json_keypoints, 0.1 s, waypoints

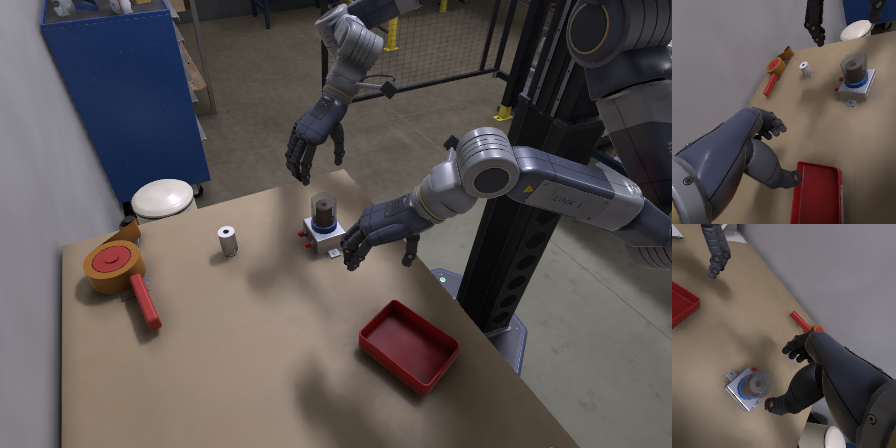R 443 -14 984, 0 0 -100, 91 42 0, 76, tips 15 2 125, 21 94 125, 4 92 125, -12 93 122, -28 95 107. L 420 237 971, 0 0 -100, -87 49 -1, 68, tips 15 -7 125, 21 -89 126, 4 -90 125, -12 -90 122, -27 -91 108. Base. Camera 648 656 1471, -25 -70 -67, -94 33 1
{"right": {"points": [442.8, -13.4, 1104.2, 398.9, -33.8, 984.4, 486.3, 6.4, 984.1], "thumb": [15.1, 1.9, 124.5], "index": [20.9, 93.7, 125.4], "middle": [4.1, 92.5, 125.2], "ring": [-12.3, 93.1, 121.6], "little": [-27.8, 95.0, 106.8]}, "left": {"points": [419.6, 237.1, 1091.4, 381.8, 257.9, 971.1, 458.5, 215.4, 971.6], "thumb": [15.3, -6.6, 124.6], "index": [20.9, -88.7, 125.5], "middle": [4.2, -89.9, 125.5], "ring": [-12.3, -90.3, 121.5], "little": [-27.4, -91.4, 108.5]}, "base": [0.0, 0.0, 0.000]}

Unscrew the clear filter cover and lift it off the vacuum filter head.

{"right": {"points": [440.4, -9.8, 1085.4, 399.1, -31.1, 965.4, 481.5, 11.9, 965.4], "thumb": [15.1, 7.5, 124.5], "index": [20.9, 90.2, 125.9], "middle": [4.1, 89.9, 125.2], "ring": [-12.3, 90.4, 121.6], "little": [-27.7, 93.1, 107.9]}, "left": {"points": [417.9, 236.5, 1086.5, 383.8, 255.4, 966.4, 452.7, 216.9, 966.7], "thumb": [15.3, -9.4, 124.6], "index": [20.9, -86.5, 125.5], "middle": [4.2, -87.8, 125.5], "ring": [-12.3, -90.1, 121.5], "little": [-27.5, -91.8, 108.5]}, "base": [-0.1, 0.2, 0.000]}
